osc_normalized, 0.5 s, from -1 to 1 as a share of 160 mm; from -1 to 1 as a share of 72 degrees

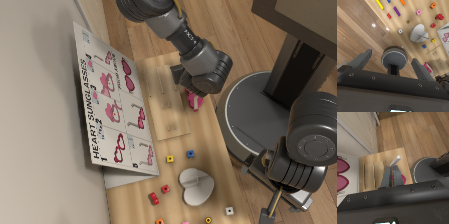R 343 -252 876, -40 -56 -73, -82 58 1, 7. L 545 158 1049, 0 0 -100, 0 -100 0, 110. Base. Camera 744 122 1762, -25 -32 -91, -66 75 -8

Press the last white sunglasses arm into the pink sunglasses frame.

[0.001, 0.000, -0.031, 0.000, 0.000, 0.000, 1.00, 0.000, 0.000, 0.000, 0.000, 0.000, 0.000, -1.00, 0.000, 0.000, 0.000]
